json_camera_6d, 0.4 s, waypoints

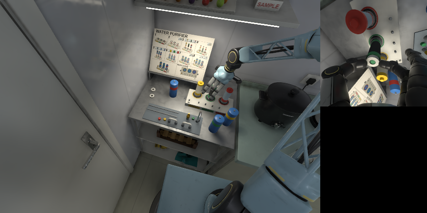R 369 -141 977, -9 40 91, -66 66 -35, 28, tips 0 -28 158, 30 94 176, 0 23 160, -30 94 176. Base. Camera 1674, 0 -59 -81
{"arm": {"position": [0.369, -0.141, 0.977], "rotation": [0.746, 0.634, -0.206, -0.660, 0.662, -0.354], "gripper": 0.028, "thumb": [0.000, -0.028, 0.158], "index": [0.030, 0.094, 0.176], "middle": [0.000, 0.023, 0.160], "ring": [-0.030, 0.094, 0.176]}, "base": [0.000, 0.000, 0.000]}

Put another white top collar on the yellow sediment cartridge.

{"arm": {"position": [0.369, -0.141, 0.977], "rotation": [0.746, 0.634, -0.205, -0.660, 0.663, -0.354], "gripper": 0.043, "thumb": [0.000, -0.034, 0.158], "index": [0.030, 0.116, 0.164], "middle": [0.000, 0.032, 0.160], "ring": [-0.030, 0.119, 0.161]}, "base": [0.000, 0.000, 0.000]}
